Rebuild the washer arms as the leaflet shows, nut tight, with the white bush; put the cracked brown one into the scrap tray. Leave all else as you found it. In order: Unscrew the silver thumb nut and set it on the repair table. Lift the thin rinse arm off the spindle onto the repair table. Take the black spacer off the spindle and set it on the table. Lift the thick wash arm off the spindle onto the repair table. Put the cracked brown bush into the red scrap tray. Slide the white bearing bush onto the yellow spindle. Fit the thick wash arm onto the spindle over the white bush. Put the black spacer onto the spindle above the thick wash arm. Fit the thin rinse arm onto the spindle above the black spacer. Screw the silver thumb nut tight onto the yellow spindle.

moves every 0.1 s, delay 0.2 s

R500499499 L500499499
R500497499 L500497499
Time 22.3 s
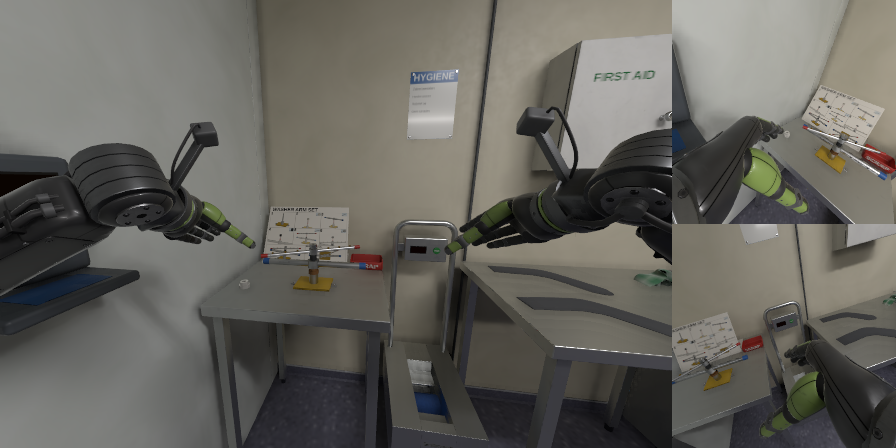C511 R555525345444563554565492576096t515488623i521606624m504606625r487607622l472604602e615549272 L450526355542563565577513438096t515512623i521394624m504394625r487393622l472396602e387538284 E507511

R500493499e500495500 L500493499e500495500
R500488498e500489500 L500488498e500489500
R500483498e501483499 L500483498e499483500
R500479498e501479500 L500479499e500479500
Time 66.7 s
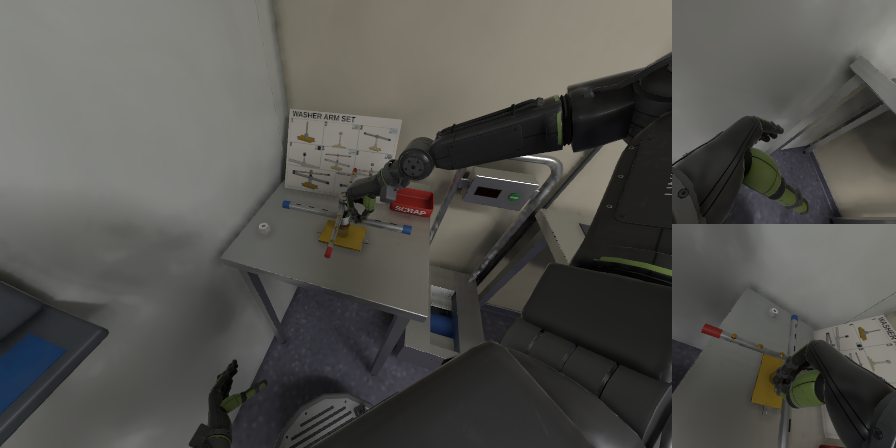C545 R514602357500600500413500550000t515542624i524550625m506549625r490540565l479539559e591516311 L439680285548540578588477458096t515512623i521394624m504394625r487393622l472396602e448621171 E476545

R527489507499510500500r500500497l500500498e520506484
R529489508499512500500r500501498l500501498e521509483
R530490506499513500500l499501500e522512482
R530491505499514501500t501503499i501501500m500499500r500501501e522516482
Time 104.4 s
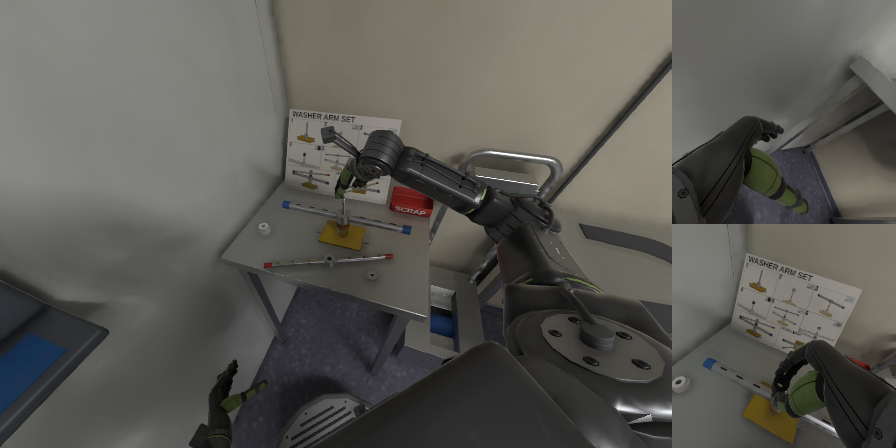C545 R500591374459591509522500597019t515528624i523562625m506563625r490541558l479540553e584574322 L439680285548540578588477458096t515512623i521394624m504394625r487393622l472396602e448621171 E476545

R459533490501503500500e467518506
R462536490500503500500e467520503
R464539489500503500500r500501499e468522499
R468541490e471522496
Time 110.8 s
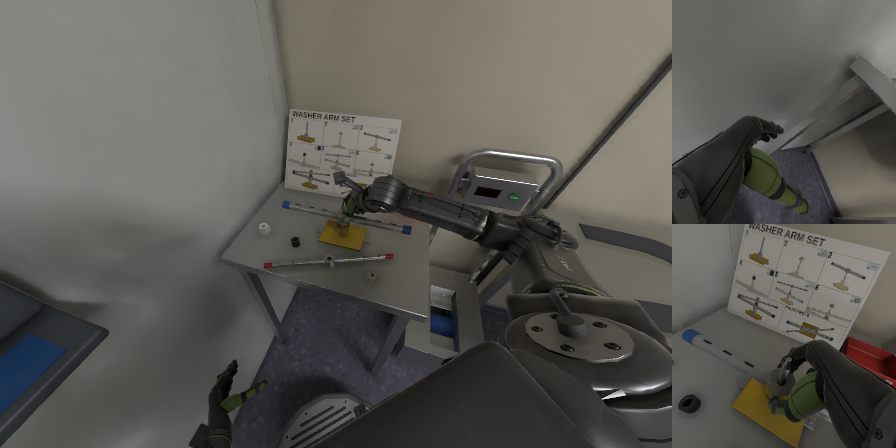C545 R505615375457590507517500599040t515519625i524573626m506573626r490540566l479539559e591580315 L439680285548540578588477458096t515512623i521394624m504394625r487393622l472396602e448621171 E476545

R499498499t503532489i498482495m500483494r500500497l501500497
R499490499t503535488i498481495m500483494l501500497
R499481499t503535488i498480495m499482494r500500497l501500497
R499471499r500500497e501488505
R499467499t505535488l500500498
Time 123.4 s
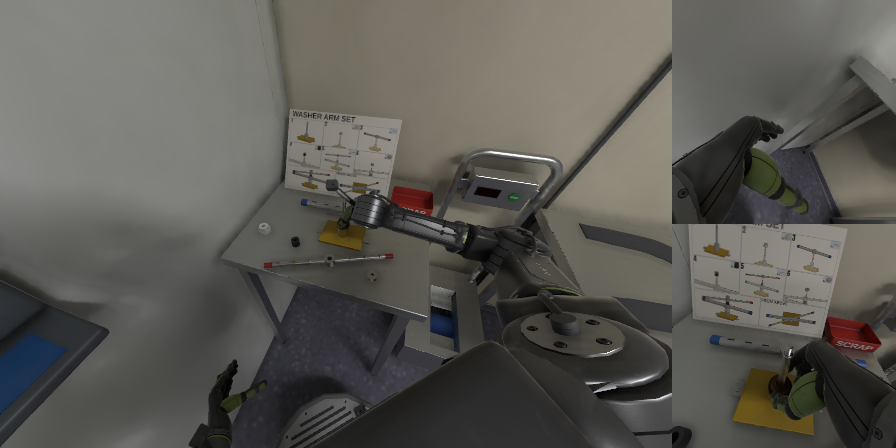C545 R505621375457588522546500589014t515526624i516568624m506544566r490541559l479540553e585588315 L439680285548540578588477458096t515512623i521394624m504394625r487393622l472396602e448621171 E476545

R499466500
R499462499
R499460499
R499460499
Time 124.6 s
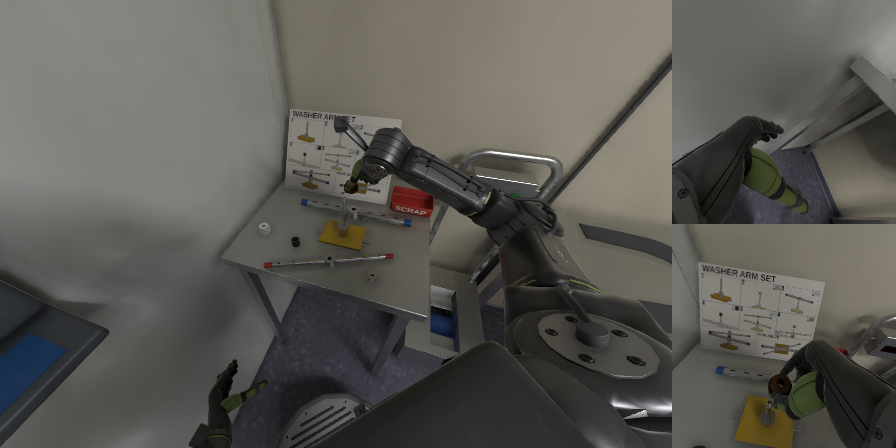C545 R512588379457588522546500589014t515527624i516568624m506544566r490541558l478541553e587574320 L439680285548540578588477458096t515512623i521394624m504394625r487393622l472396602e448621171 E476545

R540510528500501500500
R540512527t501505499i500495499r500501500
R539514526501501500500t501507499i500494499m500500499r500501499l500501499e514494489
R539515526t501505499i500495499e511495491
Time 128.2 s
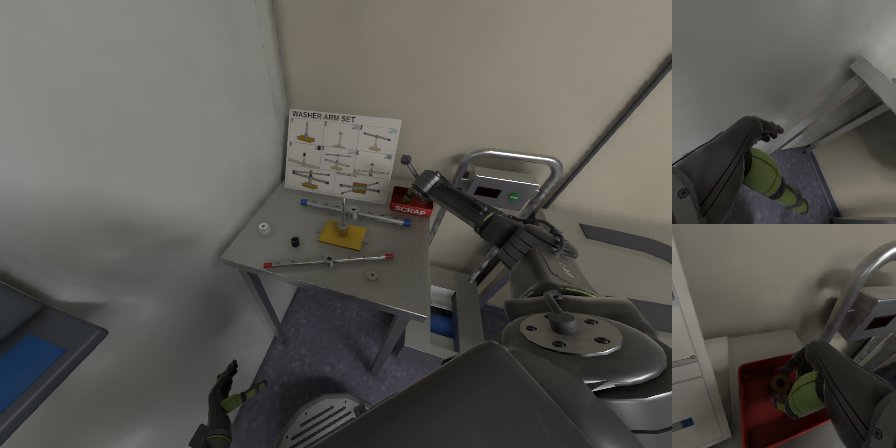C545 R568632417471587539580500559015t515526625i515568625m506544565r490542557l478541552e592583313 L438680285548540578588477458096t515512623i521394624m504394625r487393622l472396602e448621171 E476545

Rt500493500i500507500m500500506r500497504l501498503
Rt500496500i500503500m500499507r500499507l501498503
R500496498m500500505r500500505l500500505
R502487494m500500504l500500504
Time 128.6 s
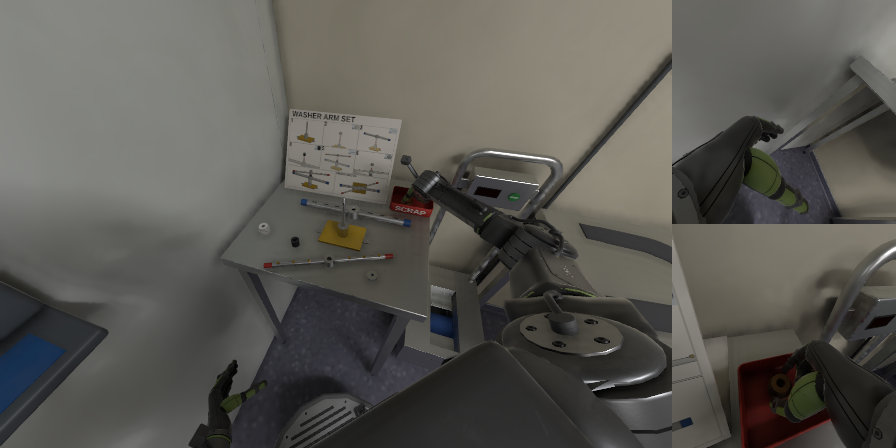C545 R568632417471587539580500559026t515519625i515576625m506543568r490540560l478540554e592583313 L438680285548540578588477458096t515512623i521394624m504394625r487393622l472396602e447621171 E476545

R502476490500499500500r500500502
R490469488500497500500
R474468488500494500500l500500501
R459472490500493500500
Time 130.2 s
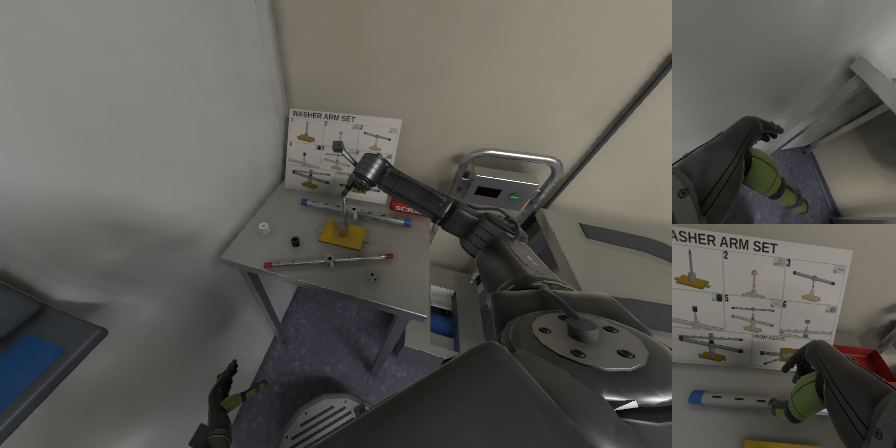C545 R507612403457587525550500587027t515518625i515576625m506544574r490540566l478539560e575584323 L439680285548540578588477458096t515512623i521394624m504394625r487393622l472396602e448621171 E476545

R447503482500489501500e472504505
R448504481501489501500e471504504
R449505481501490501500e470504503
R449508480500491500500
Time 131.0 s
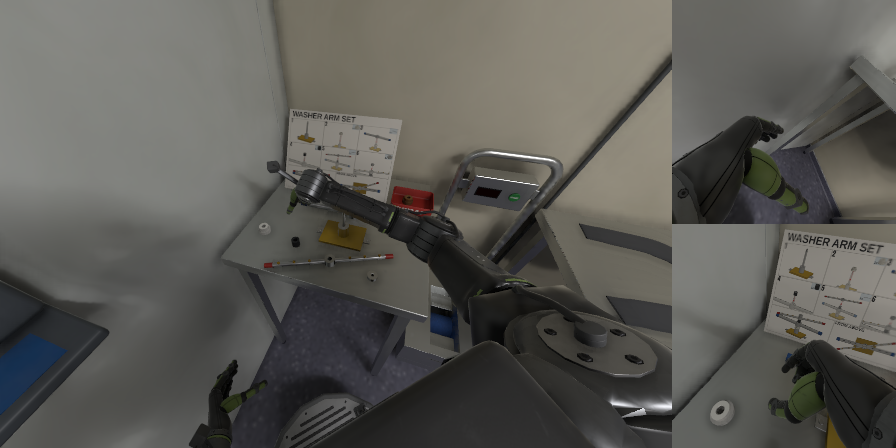C545 R462617388451586511522500598027t515518625i515576625m506544574r490540566l478539560e549589326 L439680285548540578588477458096t515512623i521394624m504394625r487393622l472396602e448621171 E476545

R476514491500496500500e483502497
R489508496
hold
hold
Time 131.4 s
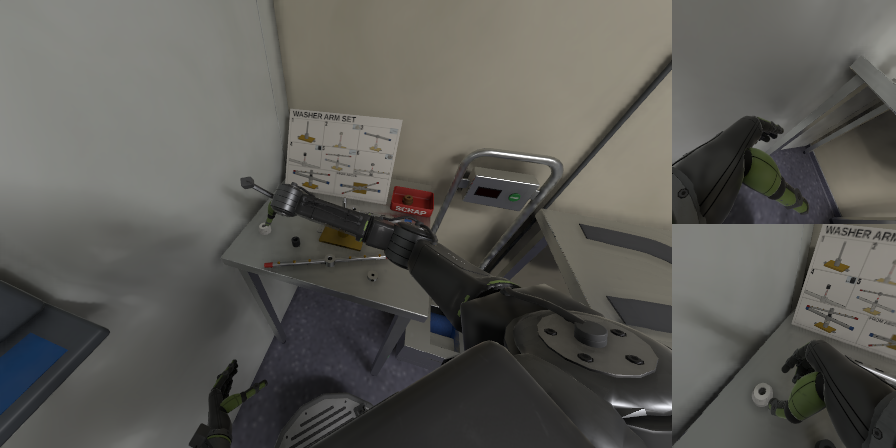C545 R446623381450586507514500599027t515518625i515576625m506544574r490540566l478539560e538591324 L439680285548540578588477458096t515512623i521394624m504394625r487393622l472396602e448621171 E476545

hold
hold
hold
hold
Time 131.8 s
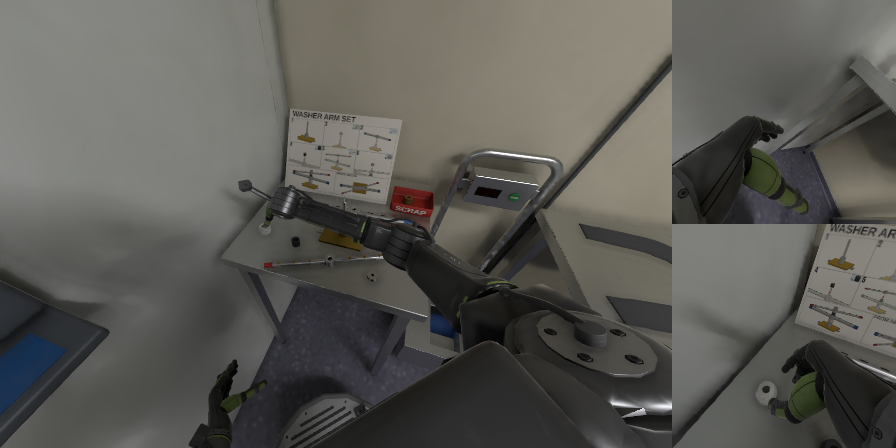C545 R445624381449586507513500599027t515518625i515576625m506544574r490540566l478539560e537592324 L439680285548540578588477458096t515512623i521394624m504394625r487393622l472396602e448621171 E476545

hold
hold
R502498500
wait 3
R496505498
R492511498
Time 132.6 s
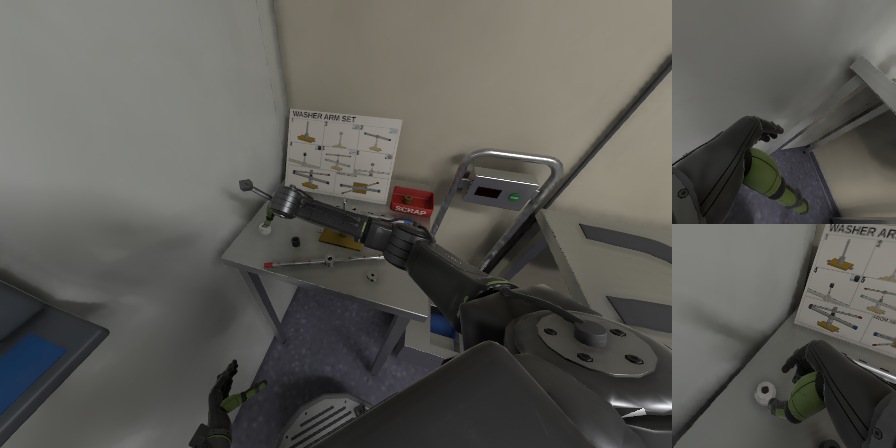C545 R445624381449586507513500599027t515518625i515576625m506544574r490540566l478539560e537592324 L439680285548540578588477458096t515512623i521394624m504394625r487393622l472396602e448621171 E476545

R490515498
R490515499t500505500i500495500
R492514500
R493511500t500505500i500495500
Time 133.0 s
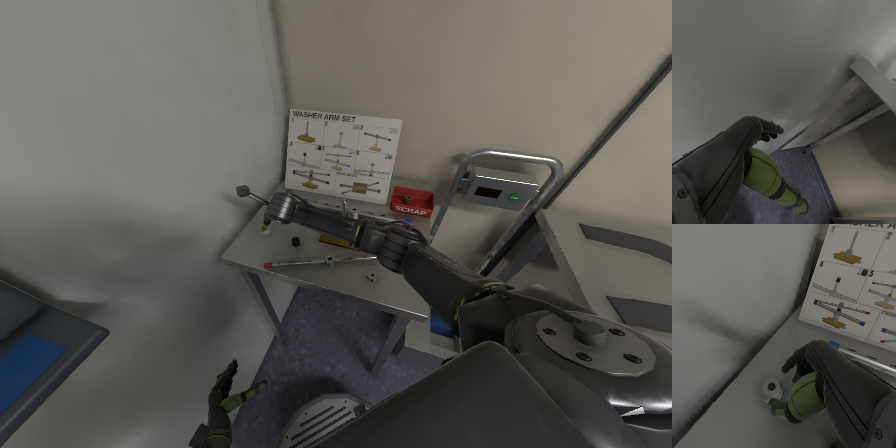C545 R442629381449586507513500599027t515518625i515576625m506544574r490540566l478539560e534593323 L439680285548540578588477458096t515512623i521394624m504394625r487393622l472396602e448621171 E476545

R496506500t500505500i500495500
R499501499t500505500i500495500
Rt500499500i500495500
Rt500502499i500498499
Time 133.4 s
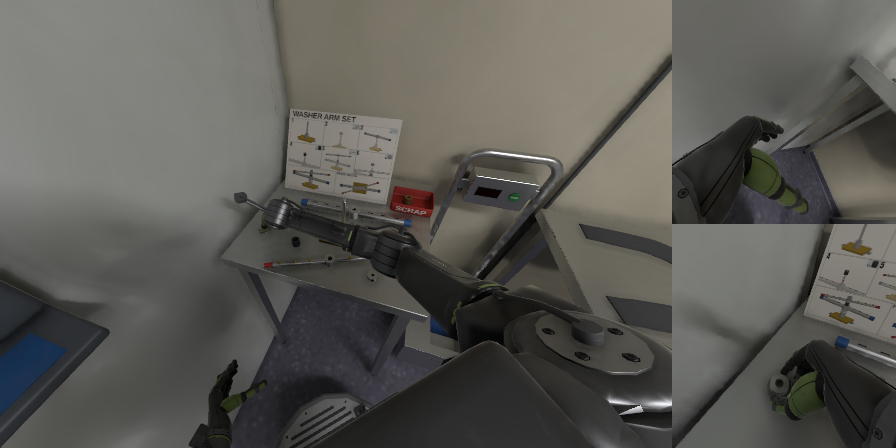C545 R439634381449586507513500599018t515524625i515570625m506544574r490540566l478539560e530594321 L439680285548540578588477458096t515512623i521394624m504394625r487393622l472396602e448621171 E476545

Rt500507498i500493498m500500499r500500499l501500499
Rt500509498m500500497r500500497l501500497
hold
Ri501495499m500500497r500500497
R501498499m500500497r500500497l500500498
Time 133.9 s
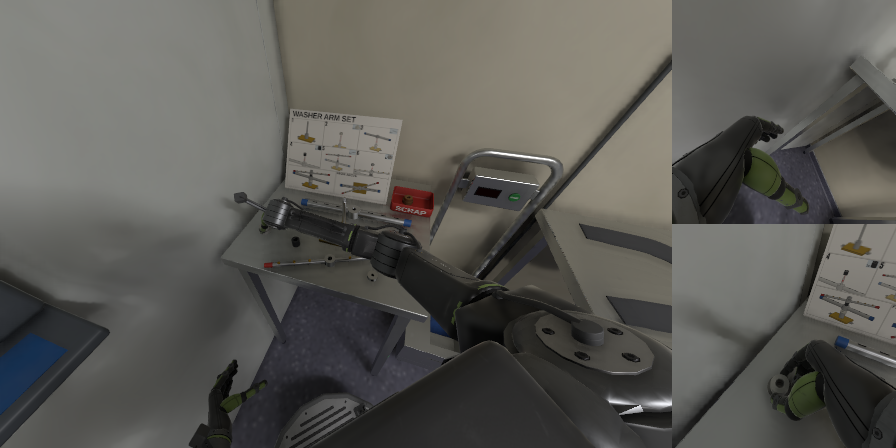C545 R439633381449586507513500599014t515526624i515566625m506544573r490540565l479539558e530594321 L439680285548540578588477458096t515512623i521394624m504394625r487393622l472396602e448621171 E476545

R502490499m500500497l500500498
R505479499500501501500
R515470498500502501500t501506499m500500497r500501498l500501498e516492508
R527467496500504500500e525492509
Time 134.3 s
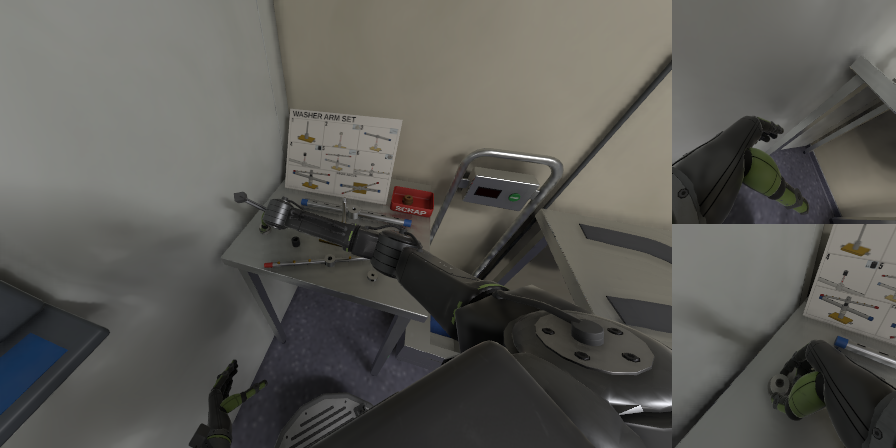C545 R440632381449586507513500599014t515526624i515566625m506544569r490540561l479539555e531594321 L439680285548540578588477458096t515512623i521394624m504394625r487393622l472396602e448621171 E476545

R536466496500505500500i500493499m500500497e531493508
R539466495500506500500t501508499i501492499m500501498r499501498l500501498e532494507
R541468495500506500500t501509498i501490498m500501498e532493505
R542469495500507500500t501511498i501489497m500501498r500501498
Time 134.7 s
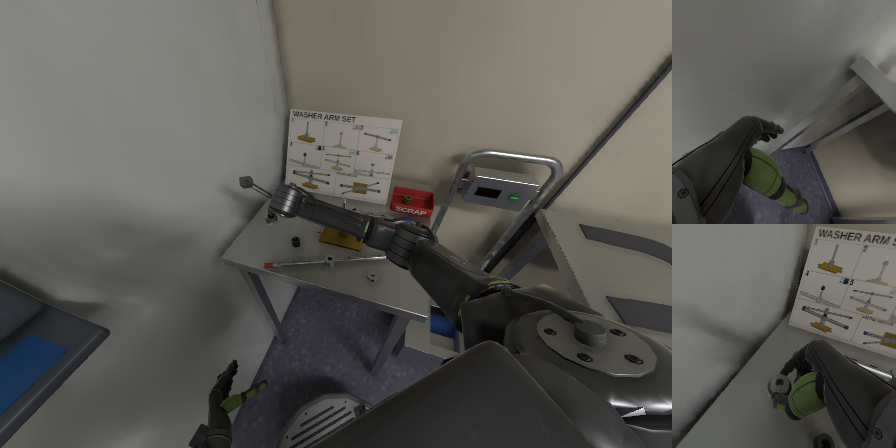C545 R450619380449586510519500598014t515526624i515566625m506544566r490541559l479540554e541591325 L439680285548540578588477458096t515512623i521394624m504394625r487393622l472396602e448621171 E476545

R543470495500507500500t502512497i502488496r500501498l500501499
R544472494499507500500t501514497i502487496
R544472494499508500500m500500499r500501499
R545473495499508499500
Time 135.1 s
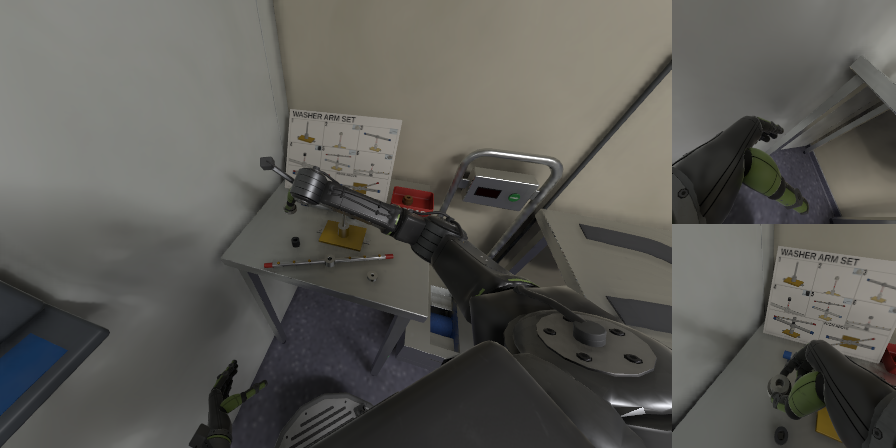C545 R467606379450585515528499596014t515526624i515565625m507545564r490542557l478541552e554589326 L439680285548540578588477458096t515512623i521394624m504394625r487393622l472396602e448621171 E476545

R545475495500507499500e532487498
R545476495500506500500e535486496
R545479495500506500500
R542483495499505500500
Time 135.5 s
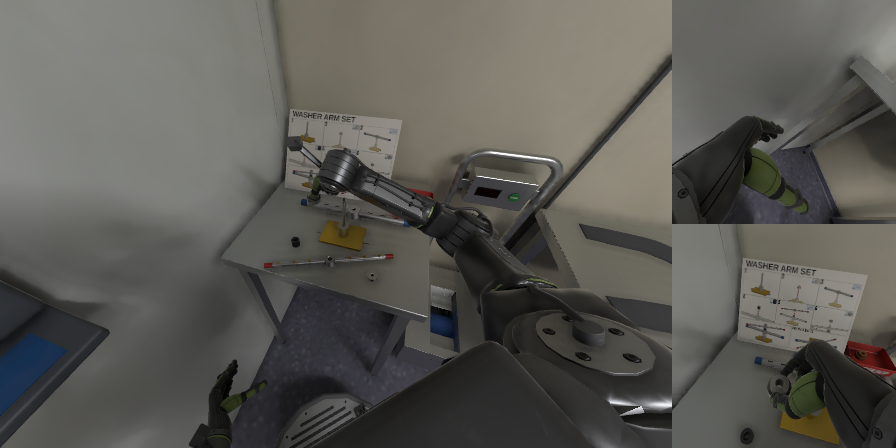C545 R486595377453586521539500592014t515526624i515565625m507545563r490543556l478542551e567584325 L439680285548540578588477458096t515512623i521394624m504394625r487393622l472396602e448621171 E476545

R532493495499503500500t501513497i502489497
R521501497500502500500t501511497i502490497
R510503498t501506499i501495499
Rm500500501
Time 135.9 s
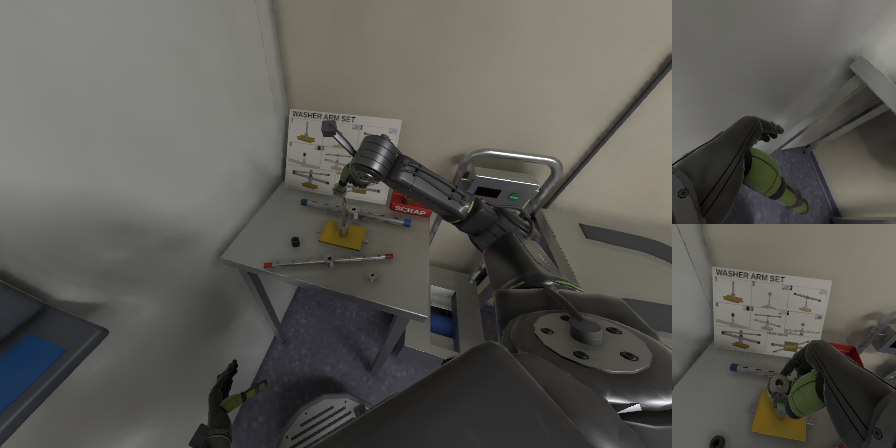C545 R504588375454585523545500589014t515526624i515565625m507545563r490543556l478542551e581580322 L439680285548540578588477458096t515512623i521394624m504394625r487393622l472396602e448621171 E476545

Rm500500502r500500501l501499501
hold
hold
hold
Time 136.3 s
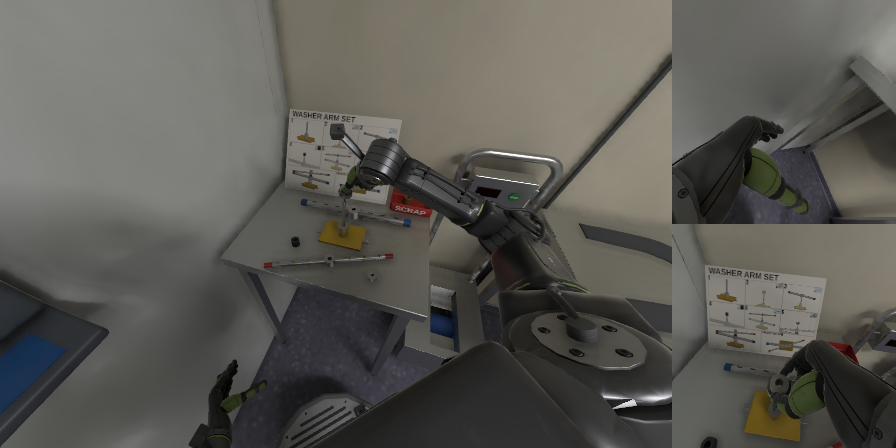C545 R506589375454585524546500589014t515526625i515566625m507545563r490543556l478542551e583580320 L439680285548540578588477458096t515512623i521394624m504394625r487393622l472396602e448621171 E476545

R499499500
R498499499
R498499499
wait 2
R500504499
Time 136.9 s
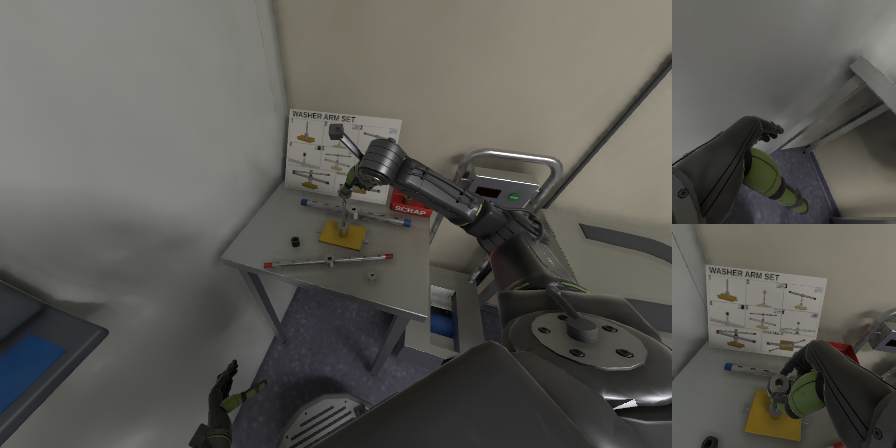C545 R506590375454585524546500589014t515526625i515566625m507545564r490543557l479541552e583580321 L439680285548540578588477458096t515512623i521394624m504394625r487393622l472396602e448621171 E476545

R500510499
R500515499
R499517499
R499520499
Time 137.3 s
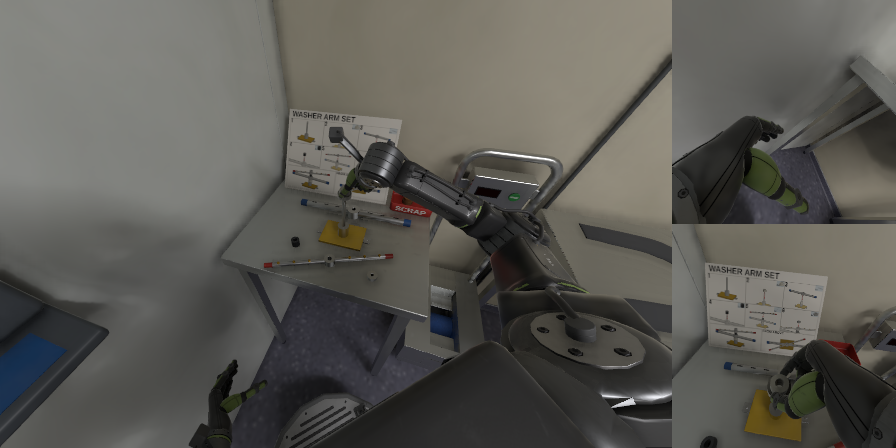C545 R506592375454585524546500589014t515526625i515566625m507545564r490543557l479541552e583581320 L439680285548540578588477458096t515512623i521394624m504394625r487393622l472396602e448621171 E476545

R500522499
R500526499e505505494
R500531499
R500532499
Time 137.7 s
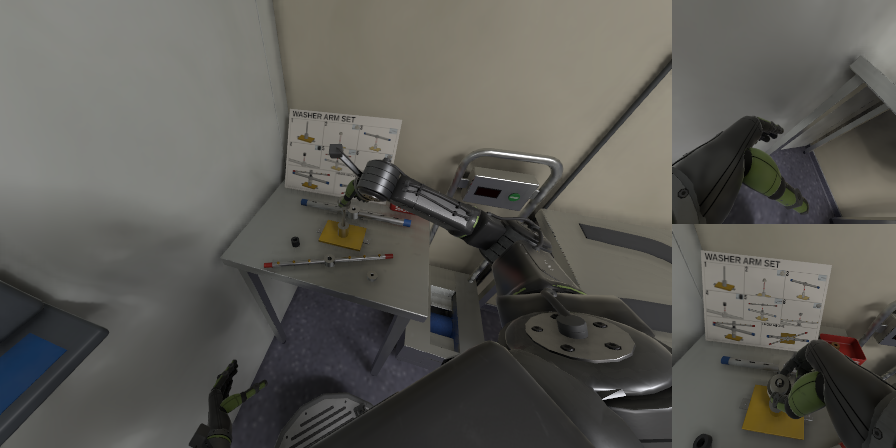C545 R506601375454585524546500589014t515526625i515566625m507545564r490543557l479541552e585585317 L439680285548540578588477458096t515512623i521394624m504394625r487393622l472396602e448621171 E476545

R500532499
R500528499t499506499
R499522499
R499513499
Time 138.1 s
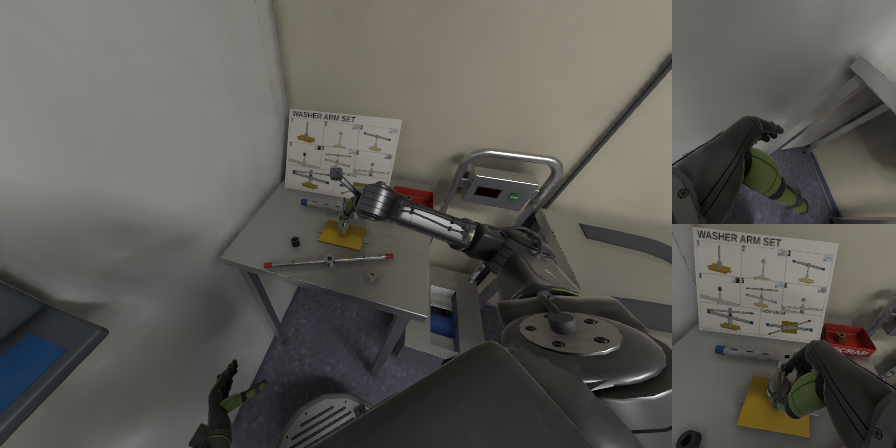C545 R506614375454585524546500589014t516526625i515566625m507545564r490543557l479541552e587588314 L439680285548540578588477458096t515512623i521394624m504394625r487393622l472396602e448621171 E476545

R500505499r500499501
Rt500507498
Rt501508498i501492498r499500500
Rt500509498i501491498m500500499r499501499l500501499
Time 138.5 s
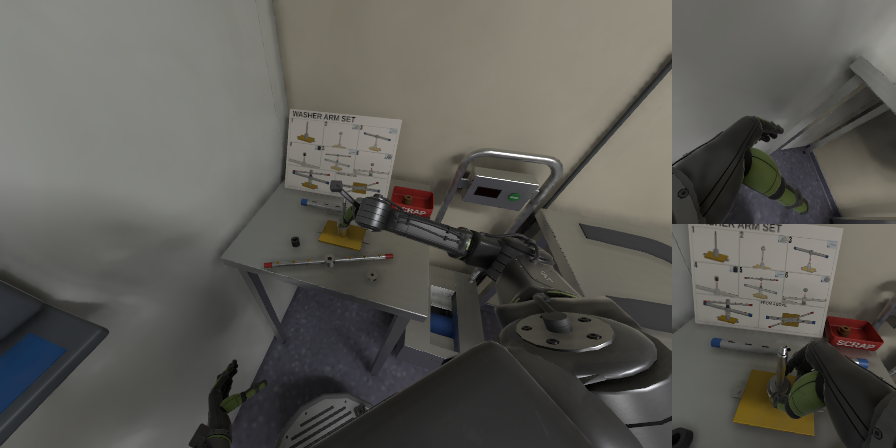C545 R506620375454585524546500589014t515526625i516566625m507545564r490542557l479541552e587591313 L439680285548540578588477458096t515512623i521394624m504394625r487393622l472396602e448621171 E476545

Rt500511497i501489497r500501498
hold
Rt500506499i501496500m500499503
Rt500493502i501509502m499498523r500500501
Rt500477502i502526502m498516549r500500503l501499502
Rt499465499i506536499m499548556r500497505
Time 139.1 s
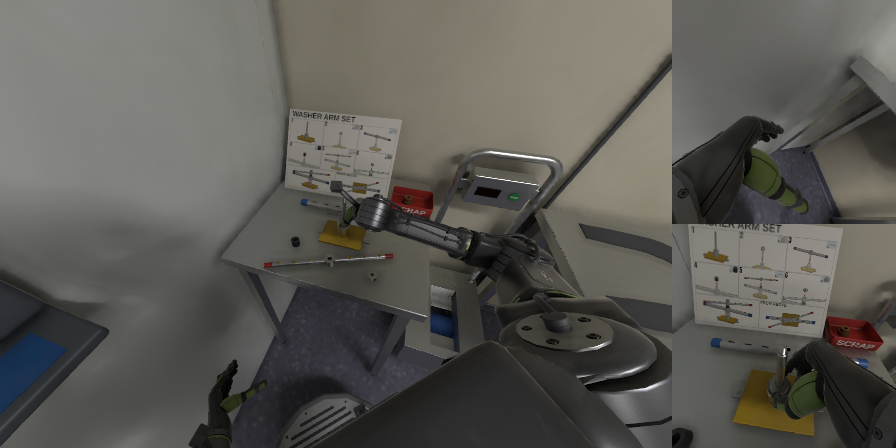C545 R506620375454585525546499589014t515526624i516566625m507544565r490543556l478542551e587591313 L439680285548540578588477458096t515512623i521394624m504394625r487393622l472396602e448621171 E476545

Rt500471498i506529497m500563538r500499505l500499504
R498498500500500500500t500482497i505513498m501550515l500499503
Rt500492498i503506499m501523501r500500502
Rm501507499r500500502l501498503
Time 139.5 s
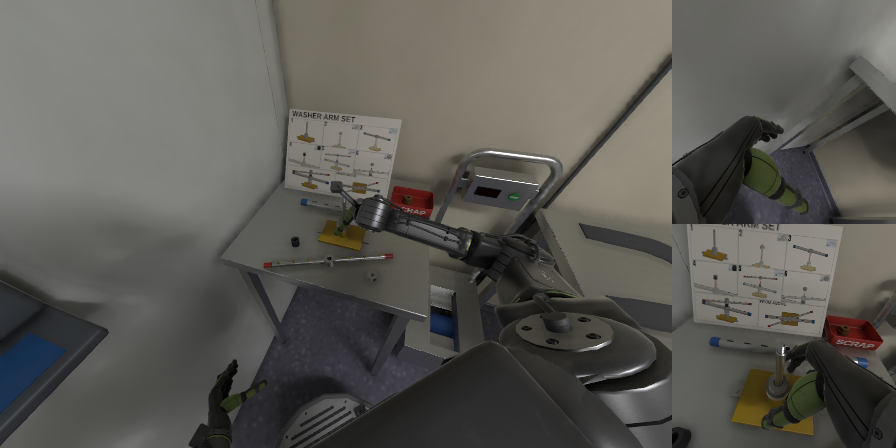C545 R506621375454586524546500589089t515493625i522602625m505593626r490541561l479541554e587591312 L439680285548540578588477458096t515512623i521394624m504394625r487393622l472396602e448621171 E476545

R501497499t500506501i501494501m501495500r500499504l500499504
R505490497t500511501i500488501m500489500
R511482498500498500500t500513501i500490500m500488500
R518481508500495499500t500511500m500489500
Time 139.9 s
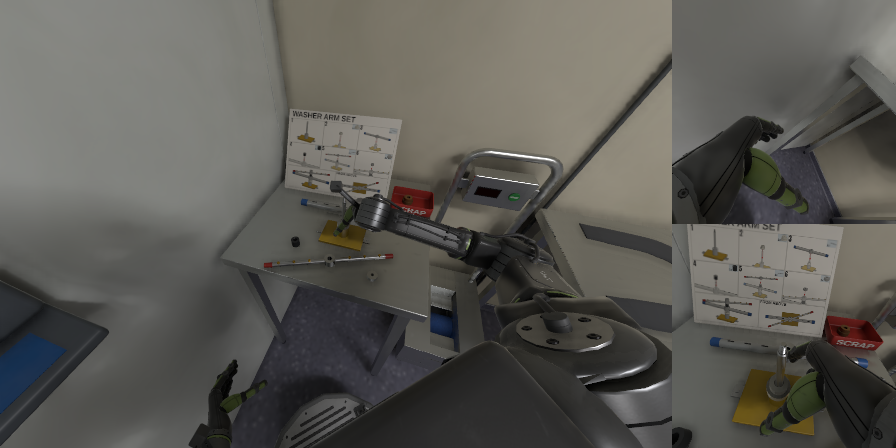C545 R506620374454586524546500589094t515492624i524599626m506603626r490541565l479539559e587591312 L439680285548540578588477458096t515512623i521394624m504394625r487393622l472396602e448621171 E476545

R522485520499492498500t500511500i500494499m500488500
R524494533498489497500t500505500i500491500m500489500e514479500
R522501541499487496500t500504500i500498500m500499500r500500499e508482503
R518510543499486496500t500503500i500498500m500497500r499500500e499492505
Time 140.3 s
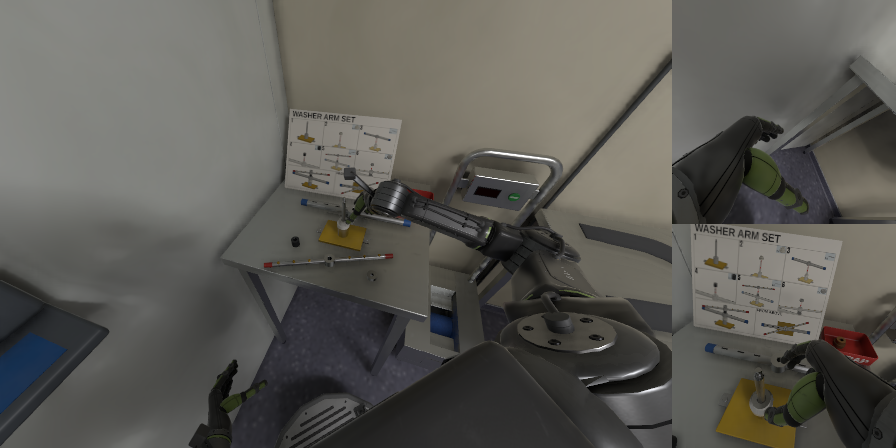C545 R514614380454587519538500592066t515507625i524589626m506587626r490540566l478539560e593585312 L439680285548540578588477458096t515512623i521394624m504394625r487393622l472396602e448621171 E476545

R513517540499487497500i500497500e491501507
R505519528500491498500t500501500i500499500m500498500e488505507
R498517515500495498500t500507500i500496500m500495499r500500498l501500498
R496511505500497499500t500502500i500500499m500498500r501500500l501500500
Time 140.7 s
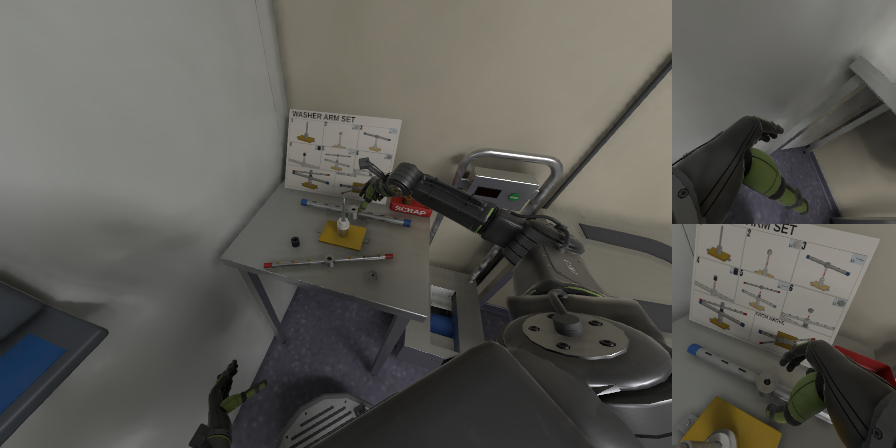C545 R522619397456589509520500598059t515510625i523584626m506583626r490540566l478539560e593581314 L439680285548540578588477458096t515512623i521394624m504394625r487393622l472396602e448621171 E476545

Rt500507499i500497499m500496499r501500499l501500499
R500500499t500498500i500499500m500502500r500500501l500500501
hold
R499500499
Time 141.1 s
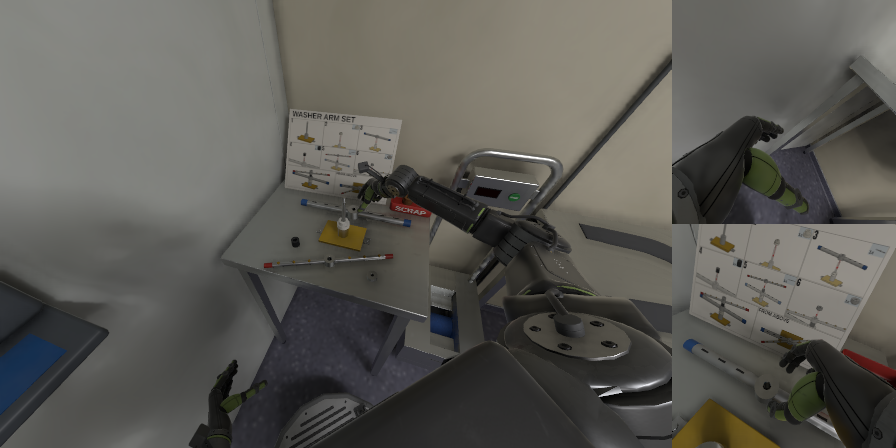C545 R521624399457590507516500599051t515515624i523582625m506580625r490540565l479539559e590582315 L439680285548540578588477458096t515512623i521394624m504394625r487393622l472396602e448621171 E476545

R496505500t500498500
R492512500i500501500
R490516500
R490516500t500505500i500495500m500495500
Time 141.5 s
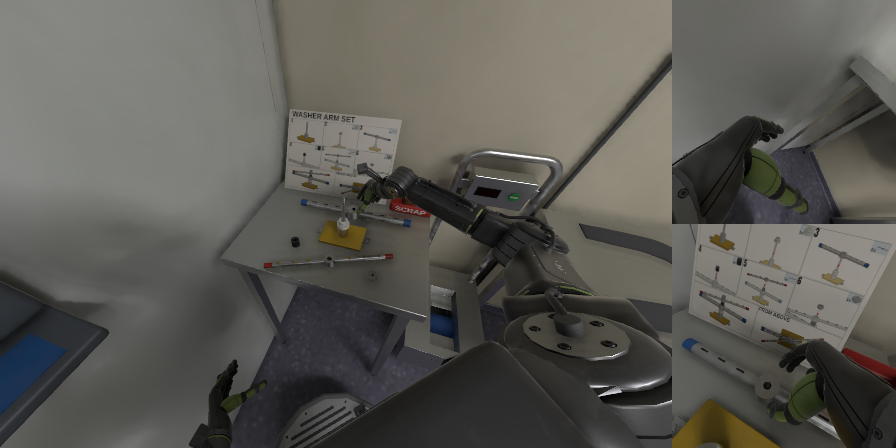C545 R520625400457590507516500599055t515512625i523582626m506582625r490540566l479539560e589583315 L439680285548540578588477458096t515512623i521394624m504394625r487393622l472396602e448621171 E476545

R492514501i500495500
R493512500i500495500m500495500
R496506500t500504500i500495500m500495500
R498501499t500504500i500495500m500495500
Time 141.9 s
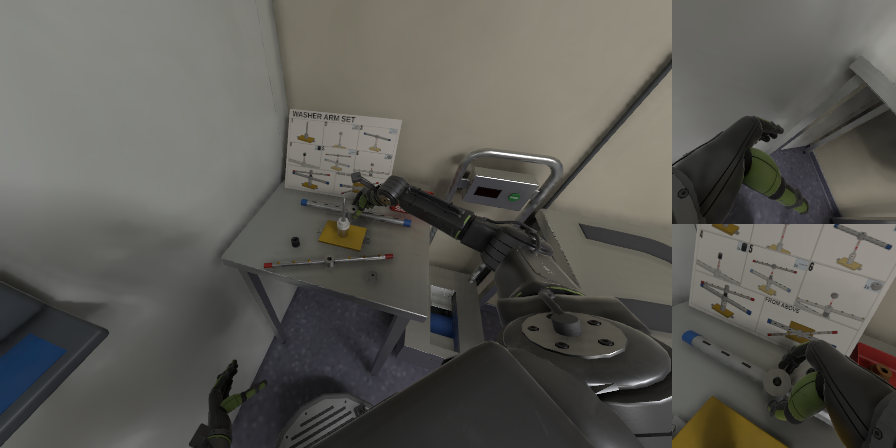C545 R517633400457590507516500599048t515515625i523578626m506578625r490540566l479539560e586587316 L439680285548540578588477458096t515512623i521394624m504394625r487393622l472396602e448621171 E476545

Rt500504500i500494500m500495500
Rt500505500i500494500m500495500
Rt500500499i500499500m500495500
Rt501512497i499493498m500495498r500500499l500500499
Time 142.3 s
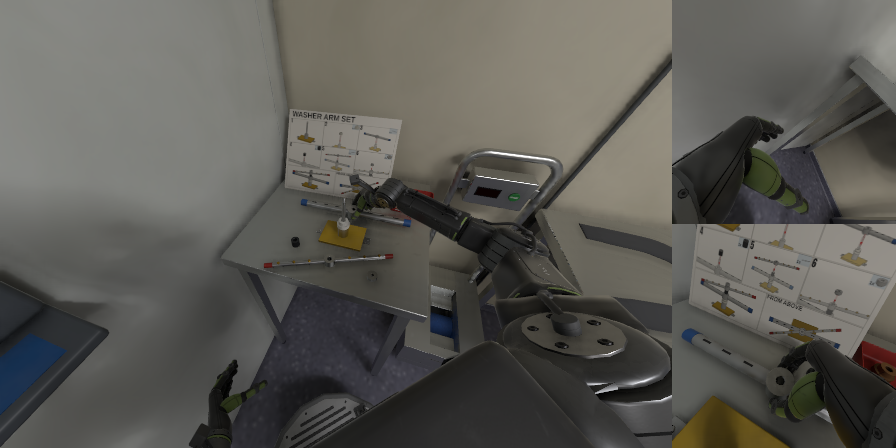C545 R516634400457590507516500599039t515519625i524573626m506573625r490540566l479539560e584588316 L439680285548540578588477458096t515512623i521394624m504394625r487393622l472396602e448621171 E476545

R499497499t502526493i499487497m500490496r500500497l501500497
R499489499t502529493i499487497m500490496
R499477499t502526494i499488497r500500497
R498462497501501500500t503529492i498485496m499488496r500500497l501500497
R497452493t505532490i498483495m499485495
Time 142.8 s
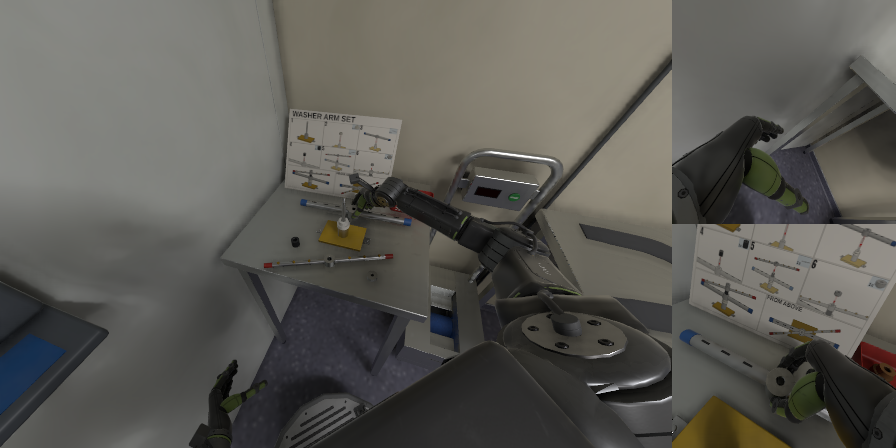C545 R516632400457590507516500599036t514521624i524572626m506571625r490540563l479539557e585587316 L439680285548540578588477458096t515512623i521394624m504394625r487393622l472396602e448621171 E476545

R495449487t505535488i498481495m499484494r500500497e507482505
R494449484r500501497l500500498e507482504
R491453479t505535488l500500498e505484504
R490454477r500501497l500501498
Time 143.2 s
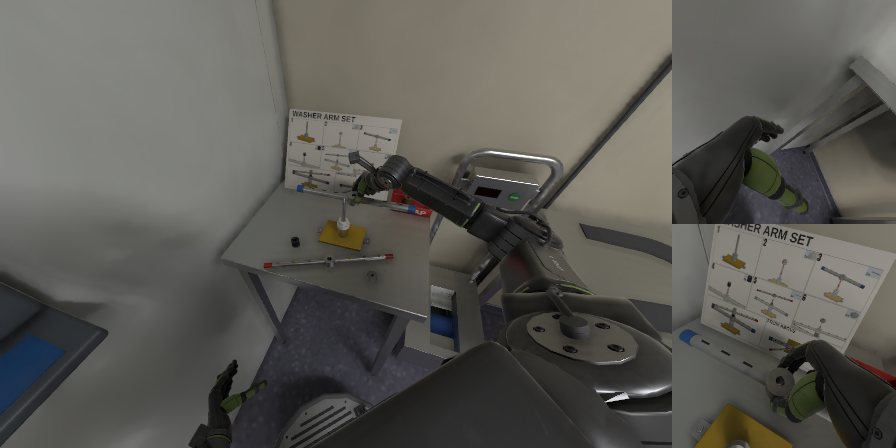C545 R514613396457590508517500598035t514521624i524572625m505571625r490540560l479539554e587581317 L439680285548540578588477458096t515512623i521394624m504394625r487393622l472396602e448621171 E476545

R489458472
R488460470500501500500
R487468469t506534488r500501499l500501499
R487477471
